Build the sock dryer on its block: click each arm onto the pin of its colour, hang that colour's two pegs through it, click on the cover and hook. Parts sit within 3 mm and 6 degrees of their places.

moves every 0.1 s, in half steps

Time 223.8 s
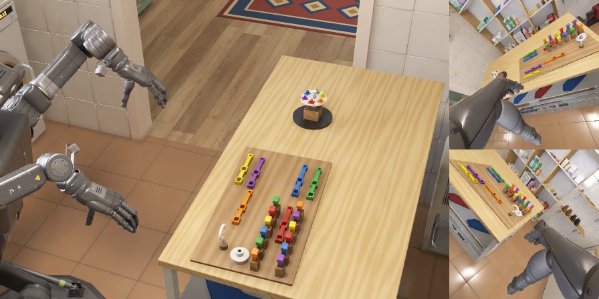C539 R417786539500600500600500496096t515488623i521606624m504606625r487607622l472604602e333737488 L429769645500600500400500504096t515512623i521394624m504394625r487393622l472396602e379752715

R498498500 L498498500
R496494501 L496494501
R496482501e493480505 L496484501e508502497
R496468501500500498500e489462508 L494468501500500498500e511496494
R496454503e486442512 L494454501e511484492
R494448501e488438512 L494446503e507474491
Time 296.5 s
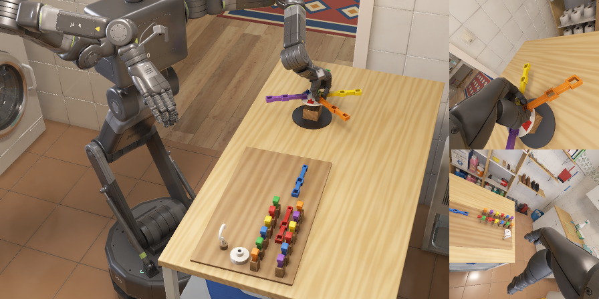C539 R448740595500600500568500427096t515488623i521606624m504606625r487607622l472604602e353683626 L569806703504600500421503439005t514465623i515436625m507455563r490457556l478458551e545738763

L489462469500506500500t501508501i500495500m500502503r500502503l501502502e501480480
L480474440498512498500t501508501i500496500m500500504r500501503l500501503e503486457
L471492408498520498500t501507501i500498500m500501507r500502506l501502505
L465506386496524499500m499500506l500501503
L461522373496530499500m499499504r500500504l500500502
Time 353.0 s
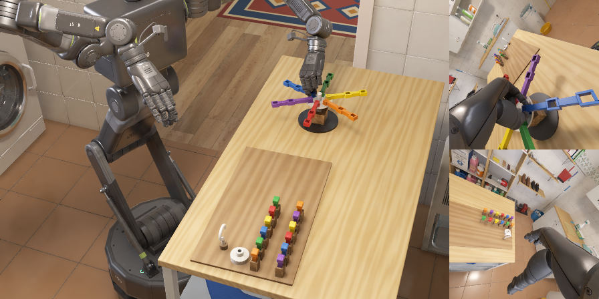C539 R448739595500600500568500427096t515488623i521606624m504606625r487607622l472604602e353683626 L562808713517598487547503588002t508466623i517443625m507455562r490457556l478458551e530741802

L496516503
hold
hold
hold
hold
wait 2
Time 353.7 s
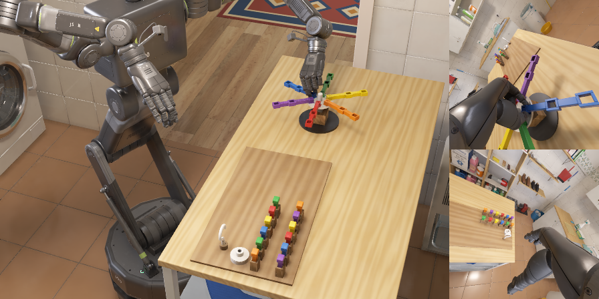C539 R448740595500600500568500427096t515488623i521606624m504606625r487607622l472604602e353683626 L562808712518598487547504588001t507465623i516443625m507455562r490457556l478458551e530741802

hold
hold
hold
hold
hold
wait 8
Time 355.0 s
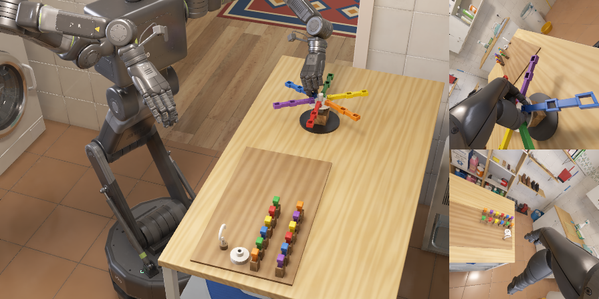C539 R448740595500600500568500427096t515488623i521606624m504606625r487607622l472604602e353683626 L563808712518597486547504588001t506465623i516443625m507455562r490457556l478458551e530741802

hold
hold
Lt513470487
hold
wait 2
L491514510
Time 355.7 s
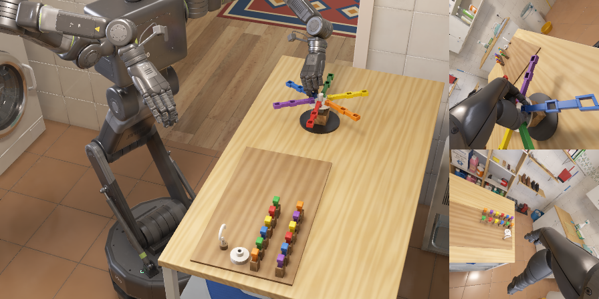C539 R448740595500600500568500427096t515488623i521606624m504606625r487607622l472604602e353683626 L563809712518597486547504588001t506465622i516443625m507455562r490457556l478458551e530741802

hold
hold
hold
hold
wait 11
Lt515471487
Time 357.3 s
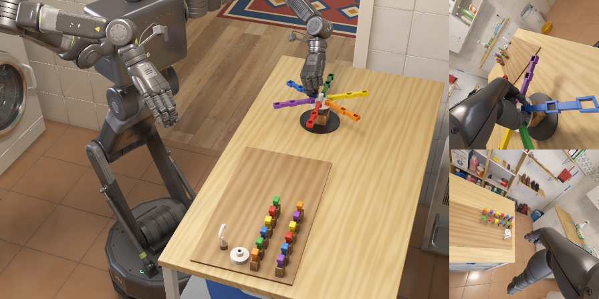C539 R448740595500600500568500427096t515488623i521606624m504606625r487607622l472604602e353683626 L563809712518597486547504588001t505465622i516443625m507455562r490457556l478458551e530741802

hold
hold
hold
hold
hold
hold
hold
hold
hold
hold
hold
hold
hold
hold
Lt516471487
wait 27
Lt517471487
hold
hold
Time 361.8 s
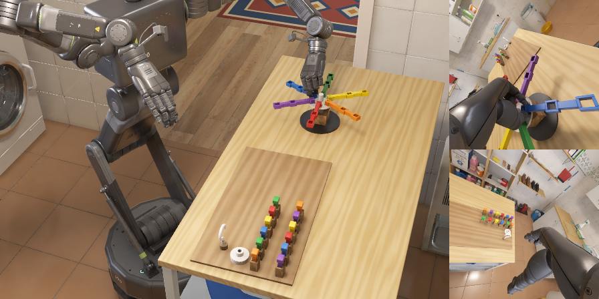C539 R448740595500600500568500427096t515488623i521606624m504606625r487607622l472604602e353683626 L563809712518597486547504588001t506465622i516443625m507455562r490457556l478458551e530741802

hold
hold
hold
hold
hold
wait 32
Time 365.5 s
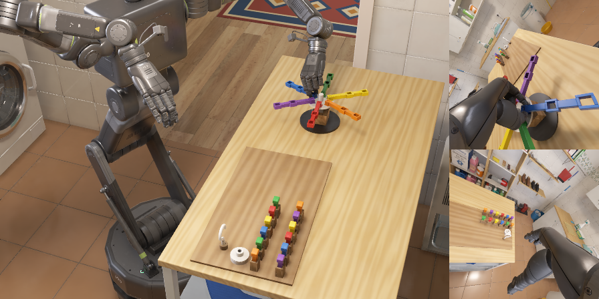C539 R448740595500600500568500427096t515488623i521606624m504606625r487607622l472604602e353683626 L563809712518597486547504588001t506465622i516443625m507455562r490457556l478458551e530741802

hold
hold
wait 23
L494504503503494504500
L498496498503488504500
L500492498502488502500
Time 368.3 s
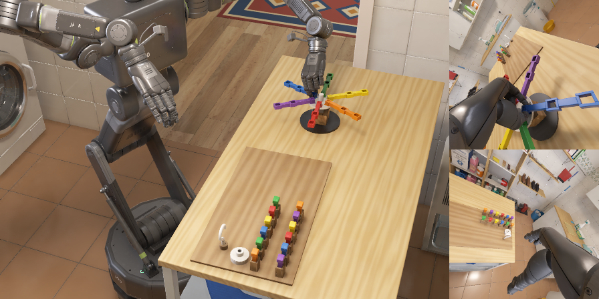C539 R448740595500600500568500427096t515488623i521606624m504606625r487607622l472604602e353683626 L563808711517598488543504590001t508465623i517443625m507455562r490457556l478458551e530741802

L498490500
hold
Lt513470487
L496500501
L496506501
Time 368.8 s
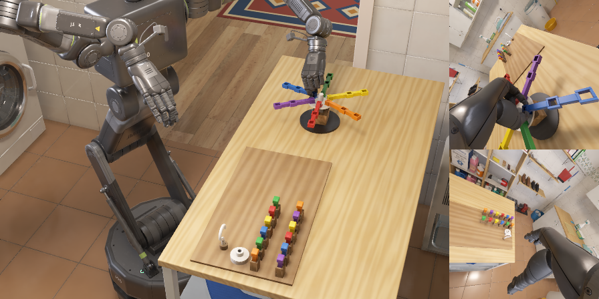C539 R448739595500600500568500427096t515488623i521606624m504606625r487607622l472604602e353683626 L563807711517598489541503591002t509466623i517443625m507455562r490457556l478458551e530741802

L496510501
L498514502
L498514502
L496518503
Lt512470487
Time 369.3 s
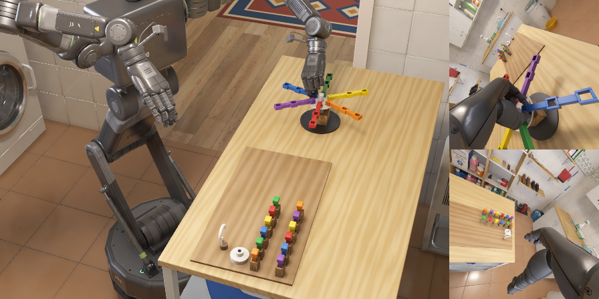C539 R447739595500600500568500427096t515488623i521606624m504606625r487607622l472604602e353683626 L563808711518598488541504591002t508466623i517443625m507455562r490457556l478458551e530741802

hold
L497516505
hold
hold
hold
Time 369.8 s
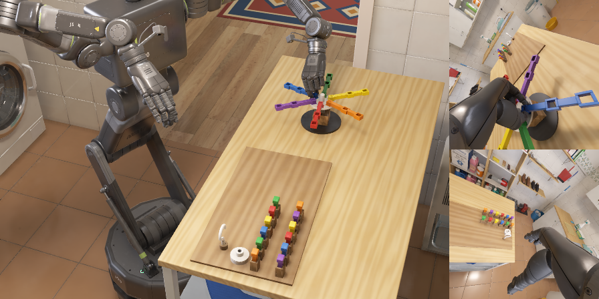C539 R448740595500600500568500427096t515488623i521606624m504606625r487607622l472604602e353683626 L564808711518598488541504591001t507465623i516443625m507455562r490457556l478458551e530742801

hold
hold
hold
hold
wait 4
Lt512470487
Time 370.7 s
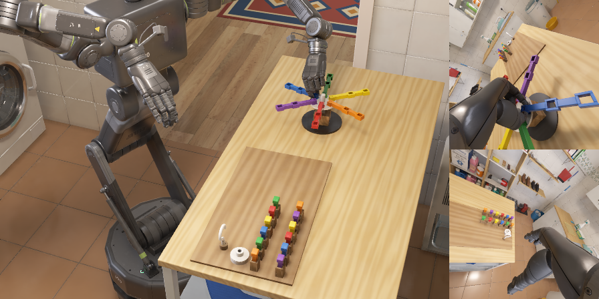C539 R448740595500600500568500427096t515488623i521606624m504606625r487607622l472604602e353683626 L564809710518597487541504591001t506465622i516443625m507455562r490457556l478458551e531742801

hold
hold
hold
hold
hold
